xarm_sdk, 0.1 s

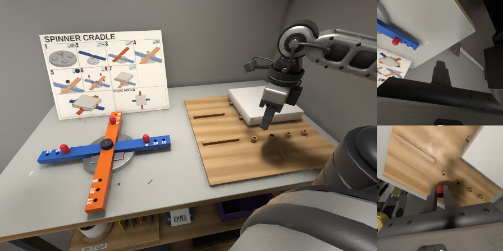R 241 -450 110, 0 0 -100, 26 -96 0, 17. L 516 159 134, 58 0 -81, 0 100 0, 0. Base. Head -40 40. Camera 105 -55 403, 58 -49 -64, -65 -76 0
right.set_servo_cartesian([241.2, -450.1, 110.3, 179.9, 0.1, 15.2])
right.set_gripper_position(129)
left.set_servo_cartesian([516.0, 158.8, 134.0, -179.8, 35.6, 180.0])
left.set_gripper_position(0)
base.move(0.0, 0.0, 0.0)
head.move(-40.3, 40.2)

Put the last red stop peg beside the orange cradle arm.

right.set_servo_cartesian([264.9, -392.9, 110.3, 180.2, -0.1, 15.2])
right.set_gripper_position(0)
left.set_servo_cartesian([515.7, 158.6, 133.6, -179.8, 35.6, 180.0])
base.move(-0.2, 0.0, 0.0)
head.move(-40.2, 40.2)
